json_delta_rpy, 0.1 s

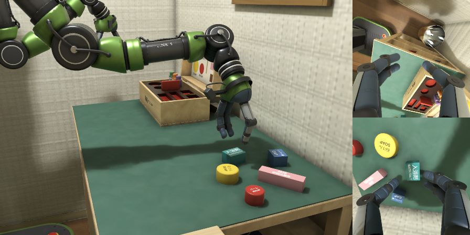R 661 -412 77, 1 -10 -99, -16 98 -11, 49, tips 0 -34 145, 12 33 147, -12 33 147. L 458 281 192, 0 0 -100, 96 29 0, 45, tips 0 32 145, 12 -31 146, -12 -31 146. Base. Camera 263 -1071 397, 32 88 -34, 94 -34 0

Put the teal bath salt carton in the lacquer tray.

{"right": {"position": {"x": -1.2, "y": -0.6, "z": -4.2}}}
